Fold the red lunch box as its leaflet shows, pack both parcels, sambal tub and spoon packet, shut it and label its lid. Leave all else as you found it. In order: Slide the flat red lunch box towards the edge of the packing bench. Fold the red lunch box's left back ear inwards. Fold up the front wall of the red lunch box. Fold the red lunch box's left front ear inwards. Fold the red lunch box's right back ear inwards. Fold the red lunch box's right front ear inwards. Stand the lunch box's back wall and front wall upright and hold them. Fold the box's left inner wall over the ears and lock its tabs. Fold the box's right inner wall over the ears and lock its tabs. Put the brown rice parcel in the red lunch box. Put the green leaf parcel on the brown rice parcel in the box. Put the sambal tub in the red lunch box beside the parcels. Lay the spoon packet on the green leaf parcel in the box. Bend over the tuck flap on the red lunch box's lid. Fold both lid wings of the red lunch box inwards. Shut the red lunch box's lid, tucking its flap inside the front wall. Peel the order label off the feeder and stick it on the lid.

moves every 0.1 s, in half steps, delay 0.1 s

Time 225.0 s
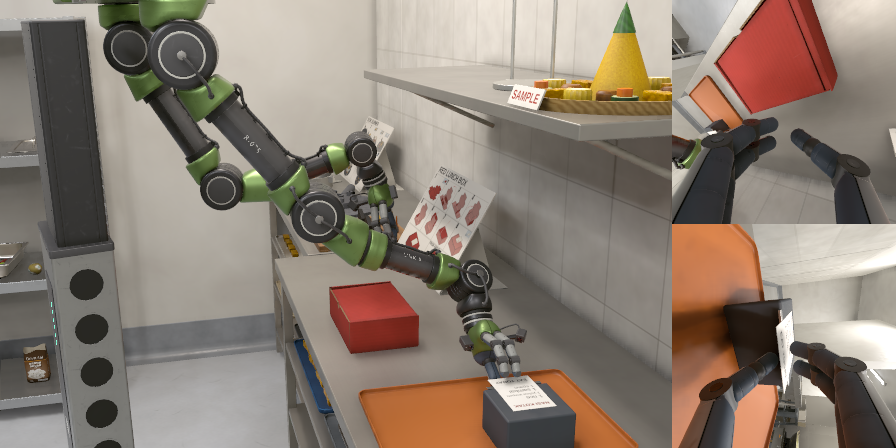C516 R571660554517517403503402483012t500485646i512514647m488516646e486592596 L528634681516584448541542581014t500516645i512485646m488485647e427599692

Rt500506500i500495500m500496500
Rt500506500i500495500m500496500
Rt500505500i500495500m500496500
Ri500495500m500496500
Ri500499500m500496501
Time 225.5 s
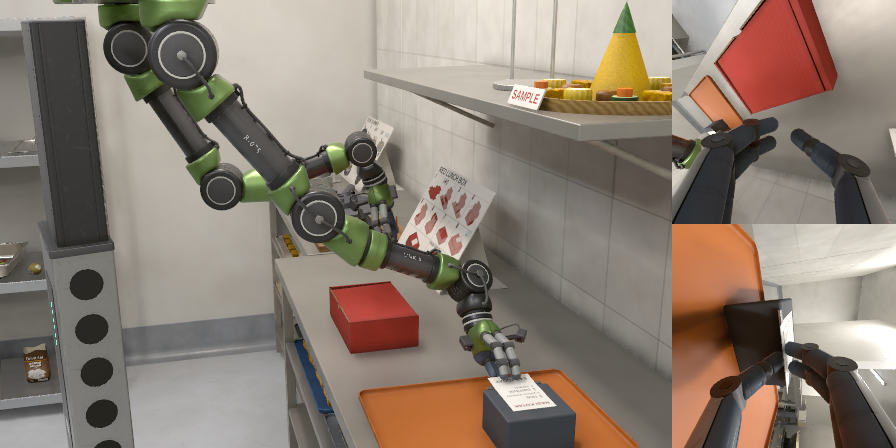C516 R571660554517517403503402483000t500493646i512509647m488511646e486592596 L528634681516584448541542581014t500516645i512485646m488485647e427599692

Rm500496500
Rm500495500
Rt500504498i500495498m500498499
Rt500508496i500492497m500496498
Rt500512494i500490496m500493496
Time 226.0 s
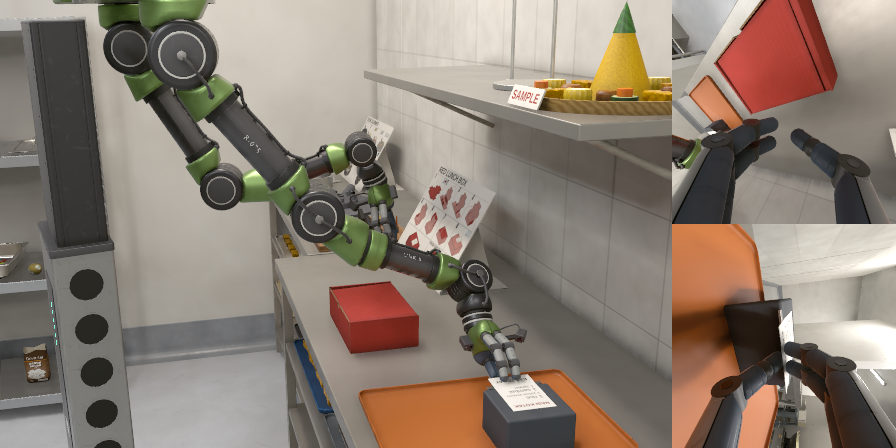C516 R571660554517517403503402483000t500493646i512508647m488508647e486592596 L528634681516584448541542581014t500516645i512485646m488485647e427599692

Rt500512494i500490496
R497492500
R497486500
R497478497
R496468496m500493497
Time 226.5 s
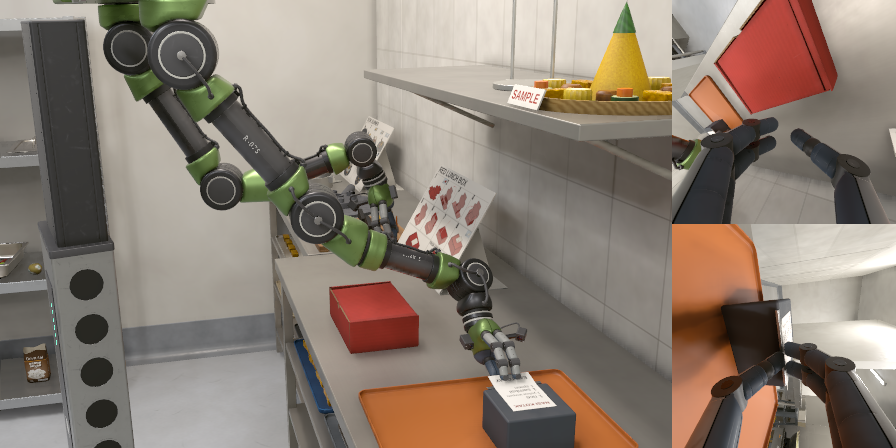C516 R571659554517517403503402483000t500495645i512507647m488508646e485592596 L528634681516584448541542581014t500516645i512485646m488485647e427599692

R497458494
R498450491
R498444491
R497440494500498500500
R488440517499492501500
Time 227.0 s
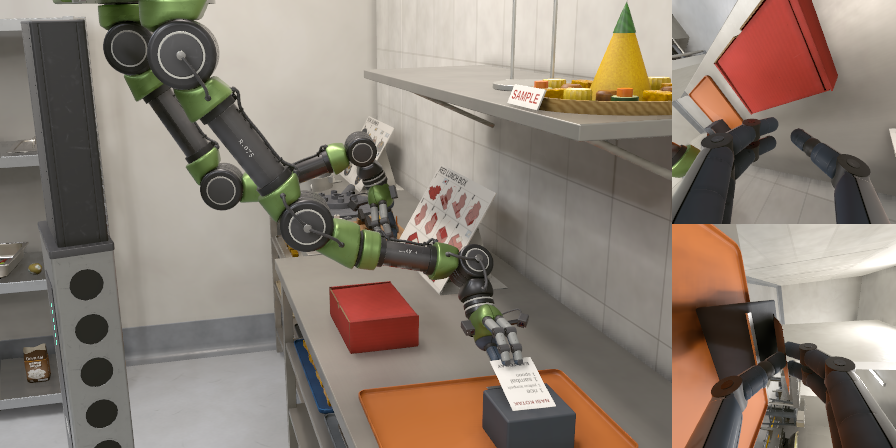C516 R571650552517518403503402482000t500495645i512507647m488508646e480596595 L528634681516584448541542581014t500516645i512485646m488485647e427599692

R476442544498484504500
R455446577498474507500
R438450601500466508500 L496498501
R423454614501460507500
R416460618501454507500
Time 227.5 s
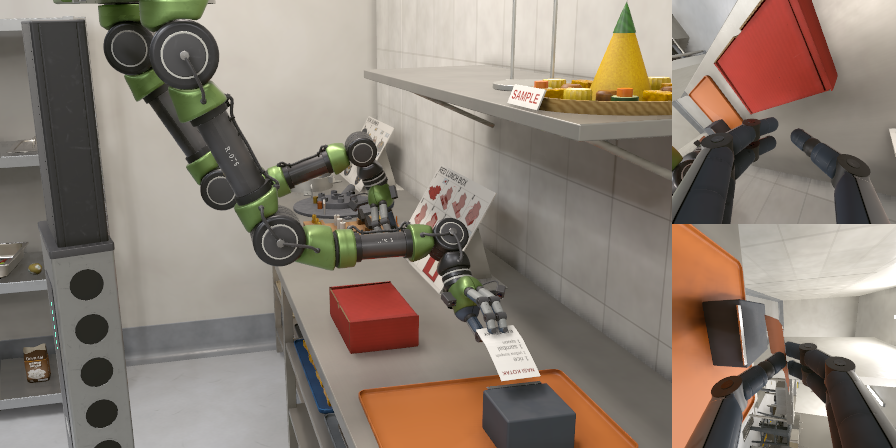C516 R565640564532519407510402483000t500495645i512507647m488508646e466603596 L528634681516584448541542581014t500516645i512485646m488485647e427599692

R413470618503450503500
R413482618504446502500
R415494620506442500500
R416502621506438497500
R416510621504438496500
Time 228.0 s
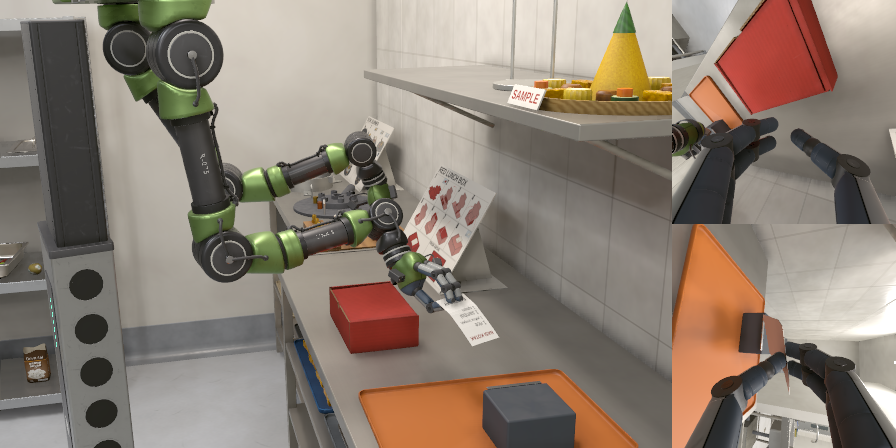C516 R548635589563523426518403485000t500495645i512507647m488508646e440610594 L528634681516584448541542581014t500516645i512485646m488485647e427599692

R415516620503438494500
R410516618500438494500
R406514614497438494500t500510496i500490496m500492496
R404508611495436494500
R402506609492436494500
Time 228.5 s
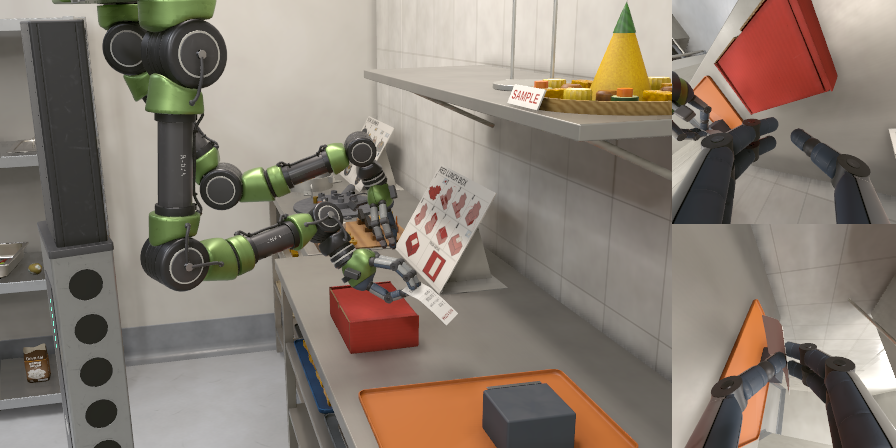C516 R531638614589521460520402493000t500495645i512507647m488508646e420610582 L528634681516584448541542581014t500516645i512485646m488485647e427599692

R406510611495436494500
R413516615497438494500
R419526616503440497500
R426532612504444499500
R440532591506456500500
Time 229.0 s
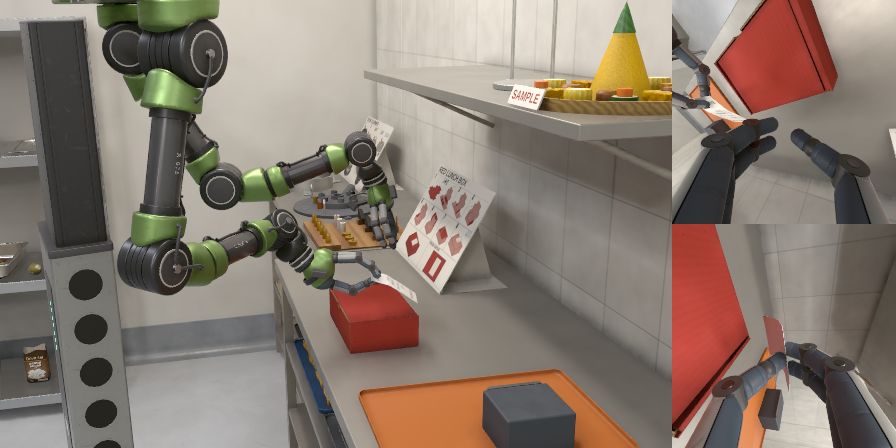C516 R514640638598517501517402503000t500495645i512507647m488508646e414607568 L528634681516584448541542581014t500516645i512485646m488485647e427599692

R455526566506468500500
R472516540504480502500
hold
hold
hold
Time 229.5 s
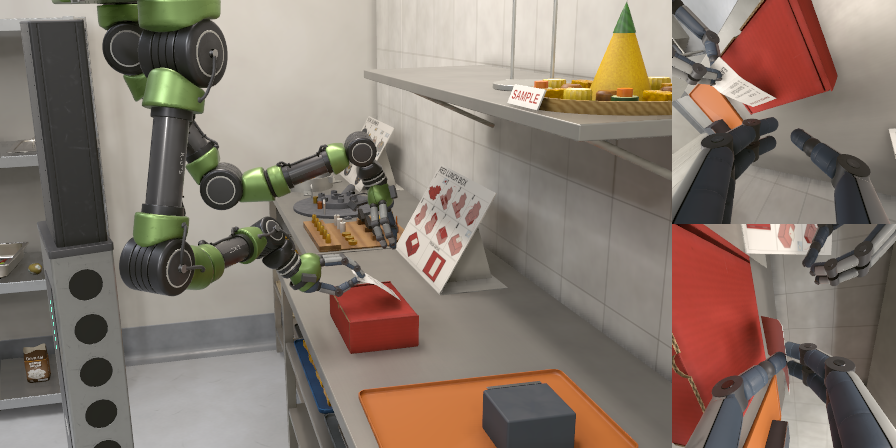C516 R506644650597517519517402504000t500495645i512507647m488508646e416606564 L528634681516584448541542581014t500516645i512485646m488485647e427599692

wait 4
R499500499
hold
hold
R499500501
hold
hold
hold
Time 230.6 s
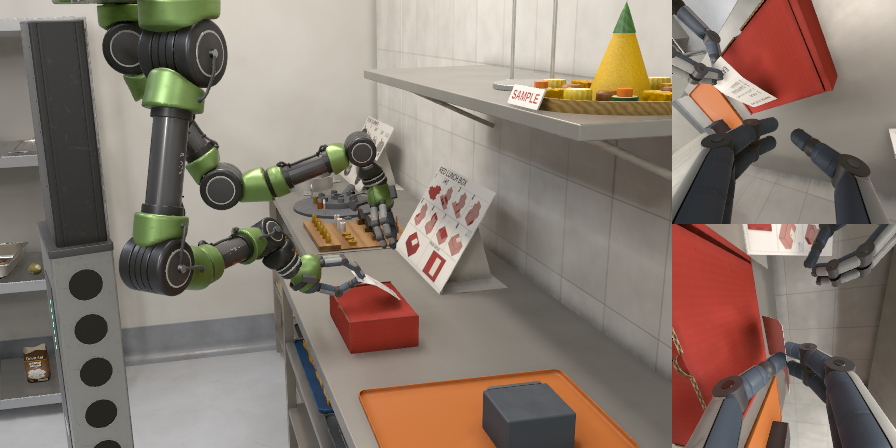C516 R507645650596518519517402504000t500495645i512507647m488508646e416606564 L528634681516584448541542581014t500516645i512485646m488485647e427599692

R497504500
R497510500
R497522500
R496530498500502503500 L497500497
R493530498498502513500 L498506491496496504500
R490526498496500525500 L498516477490488510500
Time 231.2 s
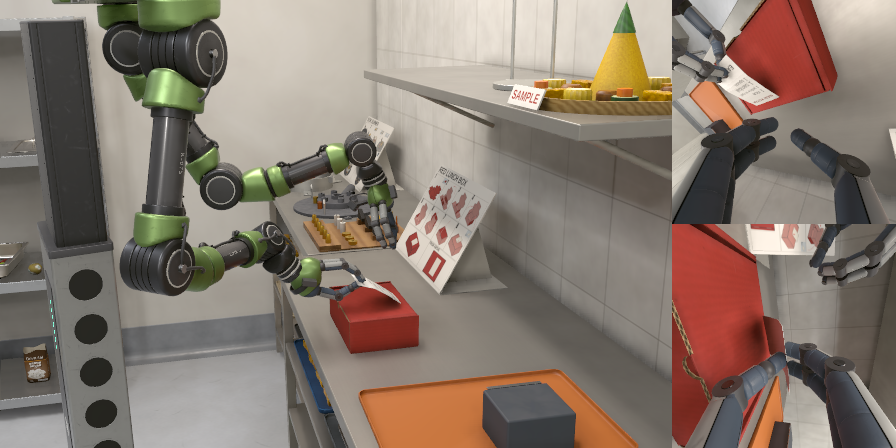C516 R507648650596518519517402504000t500495645i512507647m488508646e416606564 L528634681516584448541542581014t500516645i512485646m488485647e427599692

R490518498494500535500 L496532455478478520500
R493512498493500542500 L496548433469470529500
R494508500490500545500 L492560418462462535500
R497506503491500546500 L491566413460456539500
R499506501491500546500 L489564415464456541500
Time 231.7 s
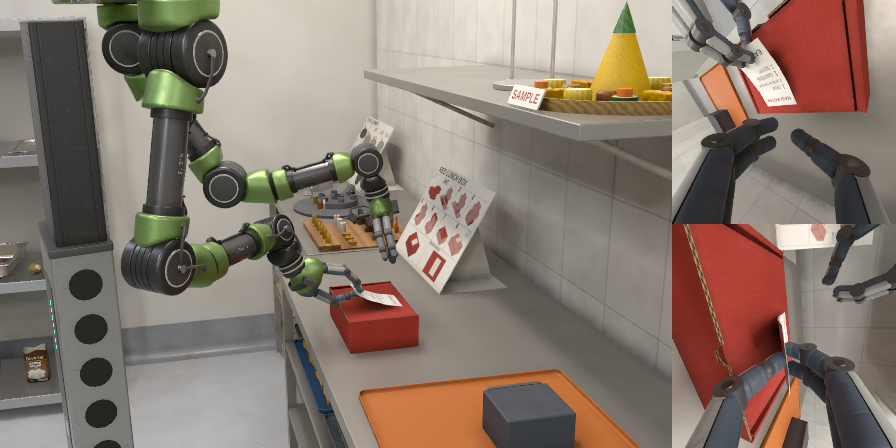C516 R505653649590540517540409508000t500495645i512507647m488508646e416607568 L527641671514577437522559578014t500516645i512485646m488485647e430598691

R500506503493500542500 L487558424470458538500
R501504501493500534500t500509496i500489495m500491496 L492546445481472526500
R500502503496498525500 L494538464491484514500
L498532477
R499500501498500507500 L499528484
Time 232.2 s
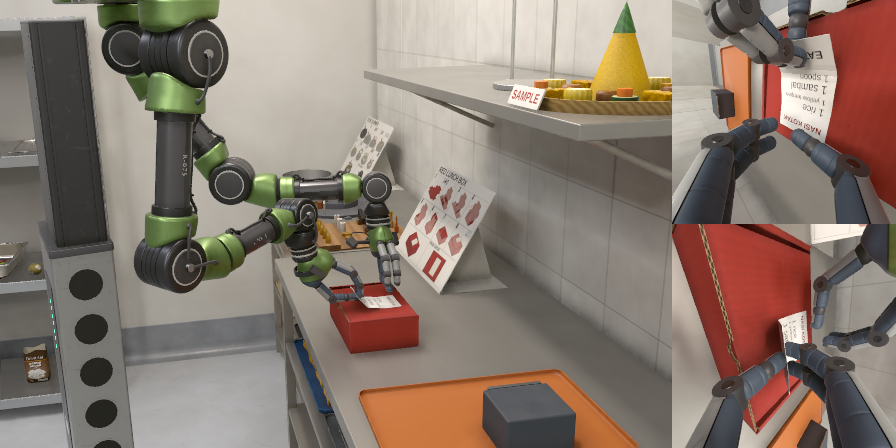C516 R505655650575564515563423512000t500495645i512507647m488508646e419609577 L526652656514567427488574566014t500516645i512485646m488485647e434595688

L499522490
R497498500 L499516493
L493510495
L486506494
L473504492t500505502
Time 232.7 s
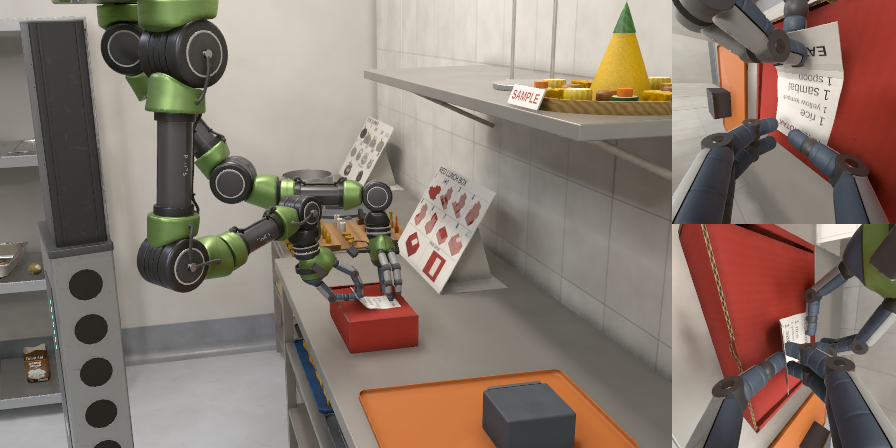C516 R505655650573567514566426513000t500495645i512507647m488508646e420610579 L526656654515567427487574566010t500512644i512485646m488485647e435595687

L462504491t500506502
L454504491t500507503
L452504492t500508503
L459504494t500509503
L468504494t500509503
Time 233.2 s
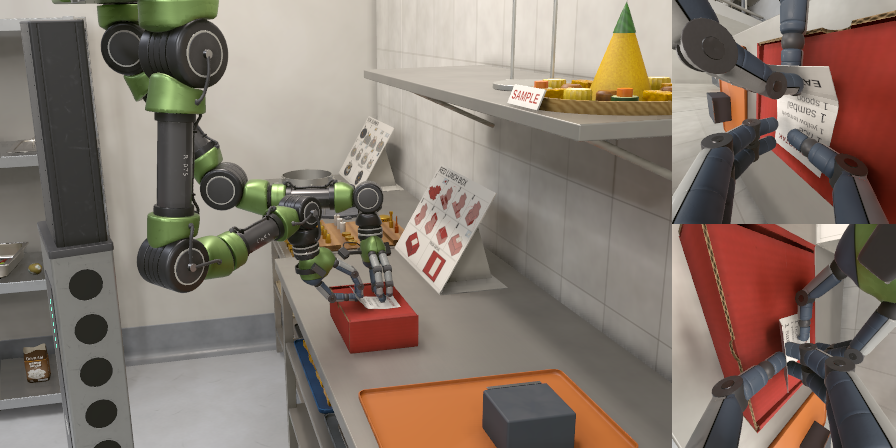C516 R505655650573567514566426513000t500495645i512507647m488508646e420610578 L521657653515567427487574566010t500512644i512485646m488485647e428599687

Lt500510503
hold
Lt500511503
hold
Lt500511503
